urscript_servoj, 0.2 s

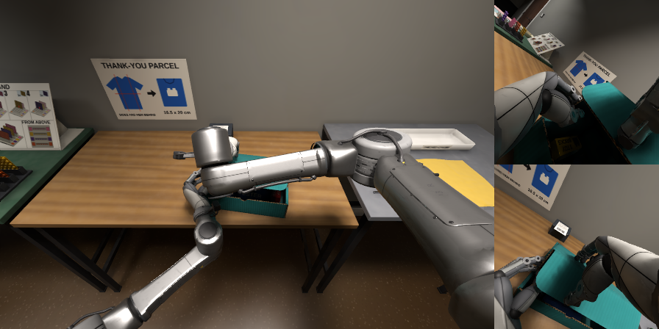R joints 77 23 -80 109 32 -100 106, 628 70 995, 16 -2 -99, 98 -14 16, 82, tips 11 4 135, 24 101 137, 7 104 136, -11 103 131. L joints 15 19 -43 93 -70 -65 172, 661 140 928, 95 -31 -6, -32 -94 -15, 0, tips 18 -45 133, 26 -59 135, 7 -58 135, -11 -50 130. Torso joints 739. Base. Head 0 42. Camera 139 1 1445, 74 0 -67, 0 -100 0
servoj([1.3373, 0.4071, -1.3895, 1.9045, 0.5651, -1.7459, 1.8534]) # right
rq_move(54) # right
set_thumb([0.011, 0.004, 0.135]) # right
set_index([0.024, 0.101, 0.137]) # right
set_middle([0.007, 0.104, 0.136]) # right
set_ring([-0.011, 0.103, 0.131]) # right
servoj([0.2532, 0.3238, -0.7585, 1.6175, -1.2135, -1.1259, 3.0038]) # left
rq_move(255) # left
set_thumb([0.018, -0.045, 0.133]) # left
set_index([0.026, -0.059, 0.135]) # left
set_middle([0.007, -0.058, 0.135]) # left
set_ring([-0.011, -0.050, 0.130]) # left
set_torso([0.739])
set_base([0.000, 0.000, 0.0000])
set_head([-0.0017, 0.7323])

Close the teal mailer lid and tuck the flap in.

servoj([1.3337, 0.4005, -1.4193, 1.9056, 0.5139, -1.7525, 1.8707]) # right
rq_move(33) # right
set_thumb([0.010, -0.004, 0.133]) # right
set_index([0.025, 0.107, 0.135]) # right
set_middle([0.007, 0.105, 0.136]) # right
set_ring([-0.011, 0.106, 0.131]) # right
servoj([0.2528, 0.3267, -0.7599, 1.6194, -1.2166, -1.1240, 3.0036]) # left
set_thumb([0.015, -0.075, 0.118]) # left
set_index([0.021, -0.042, 0.127]) # left
set_middle([0.006, -0.052, 0.132]) # left
